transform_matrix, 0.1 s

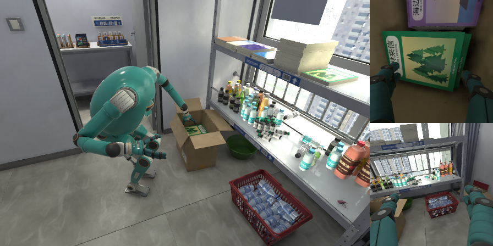R 331 -386 790, 91 41 -7, 40 -91 -8, 126, tips 0 -75 146, 12 74 147, -12 74 147. L 361 511 325, 22 13 -97, -87 -43 -26, 126, tips 0 72 145, 12 -71 146, -12 -71 146. Base. Camera 572 -1167 1459, -13 83 -54, 99 16 2
right matrix: 0.098 0.404 0.910 0.331 -0.049 -0.911 0.410 -0.386 0.994 -0.084 -0.069 0.790; gripper: 0.126; thumb: 0.000 -0.075 0.146; index: 0.012 0.074 0.147; middle: -0.012 0.074 0.147
left matrix: 0.445 -0.867 0.225 0.361 -0.895 -0.426 0.130 0.511 -0.017 -0.259 -0.966 0.325; gripper: 0.126; thumb: 0.000 0.072 0.145; index: 0.012 -0.071 0.146; middle: -0.012 -0.071 0.146
base: 0.000 0.000 0.000

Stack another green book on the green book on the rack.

right matrix: 0.098 0.404 0.910 0.331 -0.049 -0.911 0.409 -0.386 0.994 -0.085 -0.070 0.790
left matrix: 0.446 -0.866 0.226 0.362 -0.895 -0.427 0.131 0.511 -0.017 -0.260 -0.965 0.321
